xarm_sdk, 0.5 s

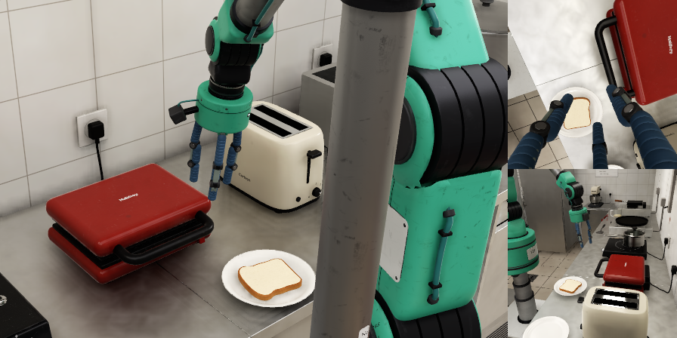R 624 -181 1174, 14 3 -99, 90 42 14, 59. Camera -357 632 1902, 64 -60 -48, -67 -74 4
arm.set_servo_cartesian([624.4, -181.3, 1174.4, 171.8, 1.7, 114.7])
arm.set_gripper_position(391)

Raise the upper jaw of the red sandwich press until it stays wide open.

arm.set_servo_cartesian([667.7, -158.4, 1092.1, 168.2, 0.5, 94.2])
arm.set_gripper_position(371)
